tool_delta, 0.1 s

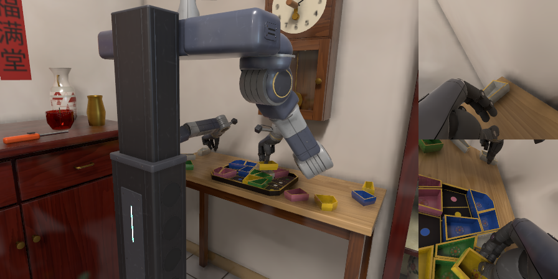R 251 373 1187, 1 100 -2, -32 2 95, 0, tips 15 39 124, 23 53 125, 6 53 125, -10 42 56, -22 42 51. L 29 387 1484, 10 93 35, 58 23 -78, 12, tips 15 -34 124, 24 -60 125, 6 -60 126, -10 -41 66, -22 -40 59. Base. Camera 452, 0 22 97, 100 -1 0

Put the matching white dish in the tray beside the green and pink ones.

R536542499500500467500t501513495i499494498m500494497r500499501l500500500 L508449516507506477499t500500500i500501500m500500500r500500500l500500500 B500500500
